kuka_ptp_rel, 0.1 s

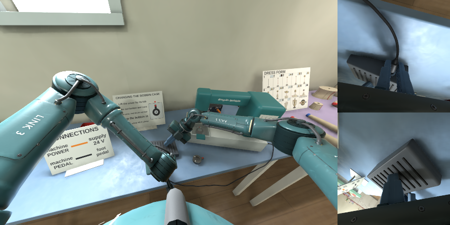R joints 75 23 -96 78 -64 53 55, 470 32 52, -17 63 -76, -31 -77 -56, 0. L joints 98 7 -129 121 52 -76 -39, 374 56 34, 49 13 -86, -26 97 0, 13. Torso joints 309. Base. Head 3 38. Camera 113 4 530, 79 4 -61, 5 -100 0

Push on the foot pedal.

L: GRIP(0.5)
